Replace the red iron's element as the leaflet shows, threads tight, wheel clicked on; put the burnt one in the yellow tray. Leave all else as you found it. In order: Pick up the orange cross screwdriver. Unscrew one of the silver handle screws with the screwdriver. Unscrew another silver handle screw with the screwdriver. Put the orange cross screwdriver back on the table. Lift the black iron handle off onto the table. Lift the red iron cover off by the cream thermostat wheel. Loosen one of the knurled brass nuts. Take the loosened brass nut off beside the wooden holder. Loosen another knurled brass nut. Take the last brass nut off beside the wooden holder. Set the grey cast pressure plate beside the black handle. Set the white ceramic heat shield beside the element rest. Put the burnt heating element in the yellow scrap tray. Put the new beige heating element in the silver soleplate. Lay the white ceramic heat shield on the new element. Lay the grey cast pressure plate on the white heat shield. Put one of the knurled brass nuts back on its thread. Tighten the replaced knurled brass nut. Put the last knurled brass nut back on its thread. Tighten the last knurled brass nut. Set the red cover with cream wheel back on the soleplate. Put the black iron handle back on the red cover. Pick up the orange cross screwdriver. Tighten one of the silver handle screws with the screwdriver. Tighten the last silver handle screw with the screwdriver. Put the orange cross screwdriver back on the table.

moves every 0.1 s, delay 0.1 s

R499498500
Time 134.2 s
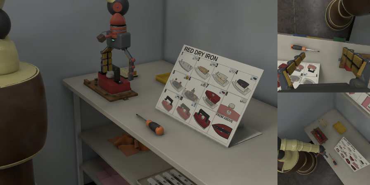C522 R482631621499600500433500574132e411485621

B503498500
B511494500
B520488500
B528483499
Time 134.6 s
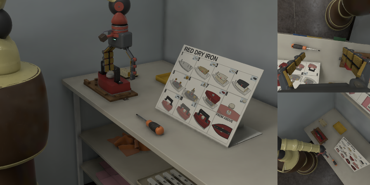C522 R485631622500600500433500574132e413485622

B533480499
B535480500
B533481500
B527484499
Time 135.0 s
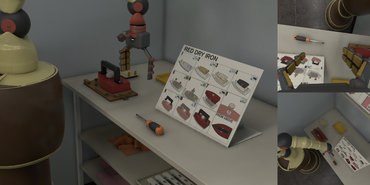C522 R502632625499600500433499574132e429485625

R495497499 B519489500
hold
hold
hold
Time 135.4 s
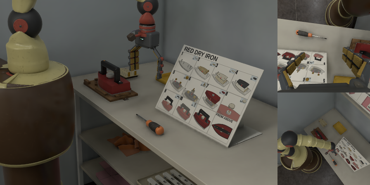C522 R509632627499600500433499574132e437484627

hold
hold
hold
hold
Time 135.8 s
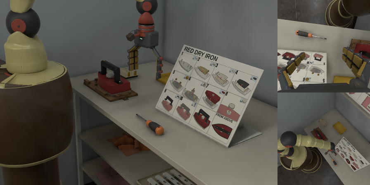C522 R509631627499600500433499574132e438485627

hold
R500503493500492500460
R503511484500483500460
R506521471500470500460
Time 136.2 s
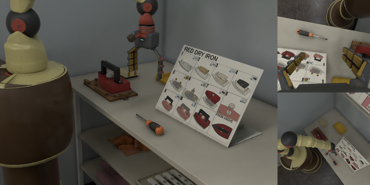C522 R509633624499600500427499568132e439485626

R508528460500459499500
R510532454500453499460
R509533453499451499460
R509532455499452498460
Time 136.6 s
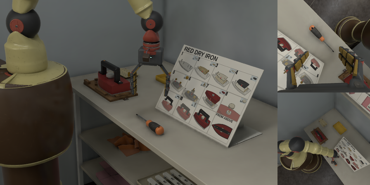C522 R513646607499600501401498511108e449492618

R508528460499456498460
R505520470499468499460
R502511482499481499463
R501503492499492499500
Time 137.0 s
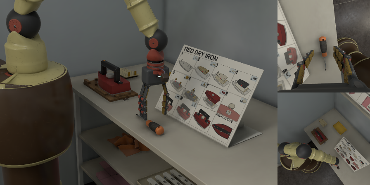C522 R516658592499600501410500456071e458502608

R499499498499498499500
R499498500
hold
hold
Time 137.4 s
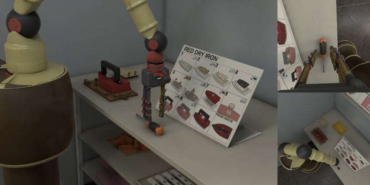C522 R517658591500600500412500452048e459503607

hold
hold
R498497500
hold
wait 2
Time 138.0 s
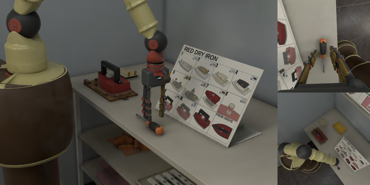C522 R516658591500600500412500452048e458502607

R499506501500501500500
R500514501
R500523501499501500500
R501526501
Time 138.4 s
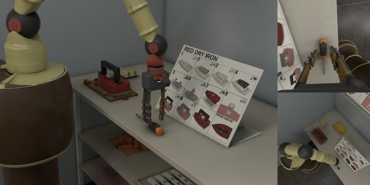C522 R517663591500600500412500453048e460505607

R499521501500501500500
R499512500
hold
R498500501500500499500
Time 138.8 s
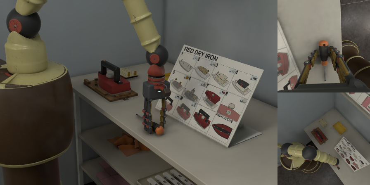C522 R517671591499600500411499454048e466511606

hold
R498498500500500500460
R499498500500500500460
R499498500500500500460
hold
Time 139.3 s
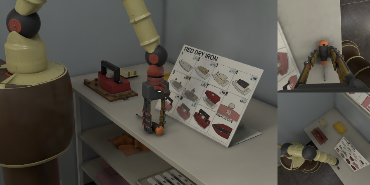C522 R517671591500600500411500454048e466511606

hold
R499499500500500500460
R499499500500500500465
hold
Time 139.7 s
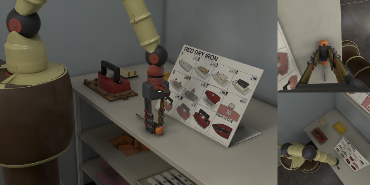C522 R517671591500600500411500454033e466511606

hold
hold
hold
hold
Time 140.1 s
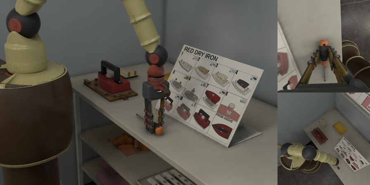C522 R517671591500600500411500454032e466511606

R498492501
R497484503499500499500
R493475512496499497500
R487471523493499496500
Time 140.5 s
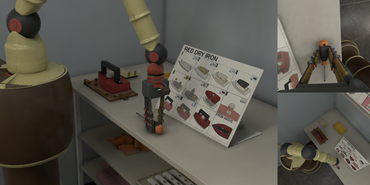C522 R517669592500600499411500454032e464509607

R482474534490498495500
R479480540488498494500
R477484543487498493500
R477484544486497492500
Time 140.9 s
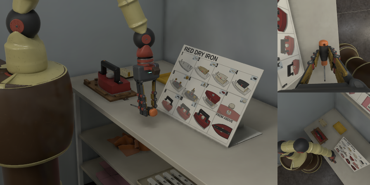C522 R510658605508598485413500452032e452499621

R477483545487497492500
R476483547487498492500
R476485546488498492500
R481490536491498494500
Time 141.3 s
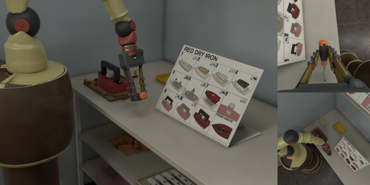C522 R499651628523590462415500447032e430499640

R487496524495499496500
R492502513
R495505507
R496504504
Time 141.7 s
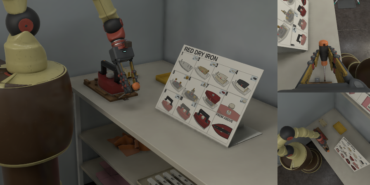C522 R494650637529585456416500446032e427500645

R497502503
Re500504501
R497500501501500501500
hold
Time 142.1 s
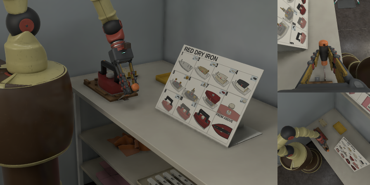C522 R493651639529585455416500446032e427501646

hold
R498498501501500501506
hold
R498498501502500502500
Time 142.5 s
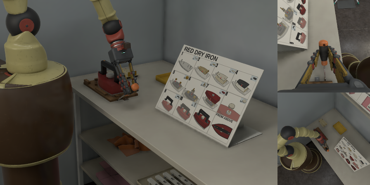C522 R493651639529585455416500446032e427502646

R496494503504499503500
R494488507506499504500
R490483510508500505500
R489481513509500506500
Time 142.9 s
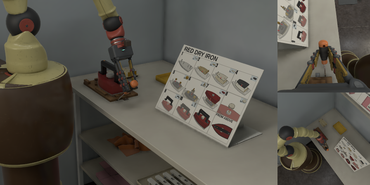C522 R492648641526588461416500446032e425498645

R489482515509500507500
R489483516509500507500
R489484517510500507500
R488486518510500507500
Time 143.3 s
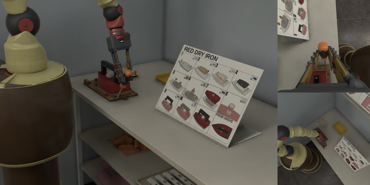C522 R487641648518594472416500446031e421490642

R487488518510500507500
R486490519511500507500
R486492520511500507500
R486494520510500507500
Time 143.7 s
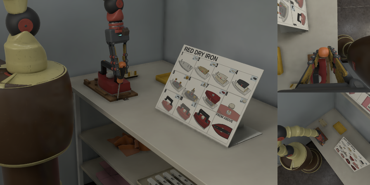C522 R482636656509599487416500446031e418484640

R487496520509500506500
R489498517509500505500
R493500510506500504500
R497501502503500502490
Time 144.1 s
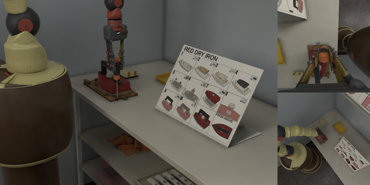C522 R477635664501600498416500446031e417482639

R499502499
R499503498
hold
hold
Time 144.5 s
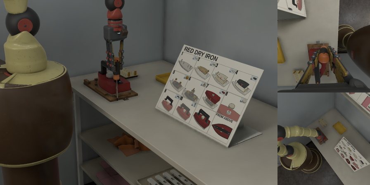C522 R477635664500600500416500446031e418482639

hold
hold
hold
R500500497
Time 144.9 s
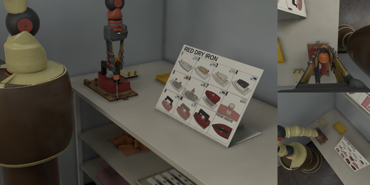C522 R477635664500600500416500446031e418482639

R501497496
R504493491
R506490487
R506492488
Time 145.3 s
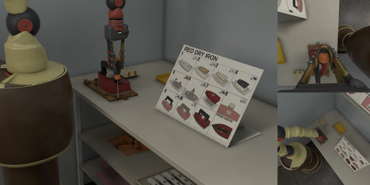C522 R478633662500600500416500446031e418482638

R505495491
R503497495
hold
hold
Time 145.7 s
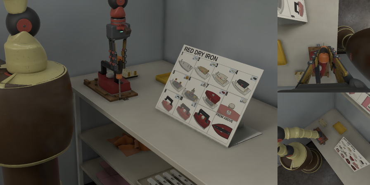C522 R480632659500600500416500446031e417481637

hold
R499491499
R499484499500503500500
R499479501500511500500
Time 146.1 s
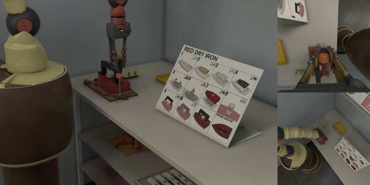C522 R480630659500600500416500446031e416481636

R498478502500521500500
R498481504500535500500
R499487505500545500500
R499490505500550500500
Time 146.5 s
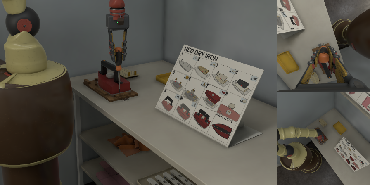C522 R480622660501600500401501484031e410478634

R499491505501551500500
R498491505501551500500
R498490505501552500500
R499490505501552500500
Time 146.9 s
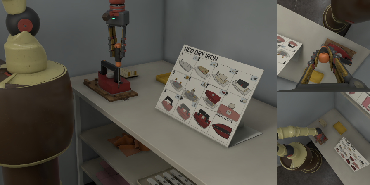C522 R479618663500600499418501558031e408478634

R499490505501551500500
R498491505501551500500
R498491505500552500500
R498491505501552501500
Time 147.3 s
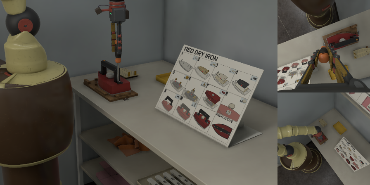C522 R479615666501600500483500598031e406477634

R499490505501551500500
R499490505501551500500
R498490505500552500500
R498491505500552500500
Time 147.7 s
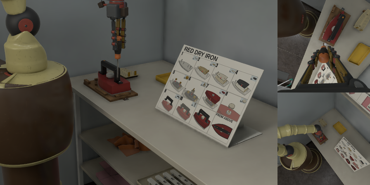C522 R479611668500600500557500582031e405476634

R499491505501551500500
R499492505501551500500
R498493505501551500500
R498495505500551500500
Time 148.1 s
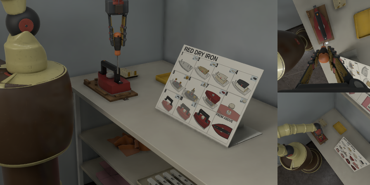C522 R478608671500600500598500518031e404475634

R499497505500551500500
R499501504501548500500
R499504503501542500500
R499506502500529500500
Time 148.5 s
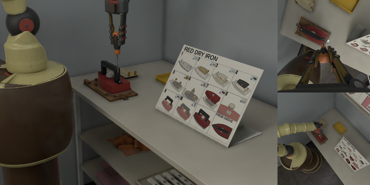C522 R478608673500600500585500447031e404475634

R499506501500517499500
R499503500500508499500
hold
hold
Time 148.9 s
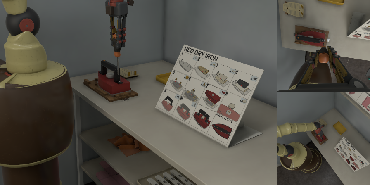C522 R478611674500600499571499429031e405476635

hold
hold
R500499499
R500499498
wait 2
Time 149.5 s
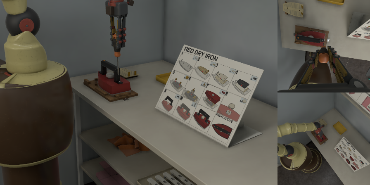C522 R478611674500600499571499429031e405476635

hold
R501501504
R502504508
R502508509
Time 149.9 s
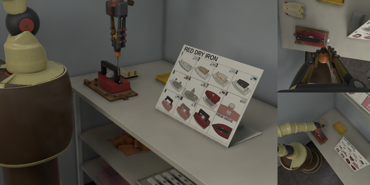C522 R478612675500600499571499429031e406476636

R502509507501500500500
R501509504
R500507500
R499505499
